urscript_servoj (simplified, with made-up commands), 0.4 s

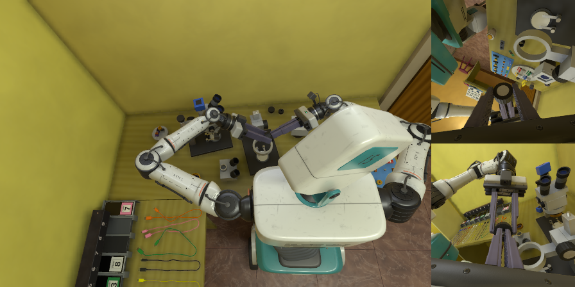R joints 70 37 -80 97 -35 53 -44, 382 68 289, -33 91 -26, 82 14 -55, 6. L joints 102 66 -109 114 -33 53 -41, 372 101 283, -13 -83 -54, 86 18 -48, 44. Torso joints 374. Base. Camera -135 156 1240, 45 15 -88, 2 -99 -16
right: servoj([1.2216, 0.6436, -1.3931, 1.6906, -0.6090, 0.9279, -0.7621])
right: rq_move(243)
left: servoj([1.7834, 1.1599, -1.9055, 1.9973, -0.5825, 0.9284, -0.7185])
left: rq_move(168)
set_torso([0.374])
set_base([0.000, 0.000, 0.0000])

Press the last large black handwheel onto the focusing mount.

right: rq_move(211)
left: rq_move(188)
set_base([0.000, 0.000, 0.0003])
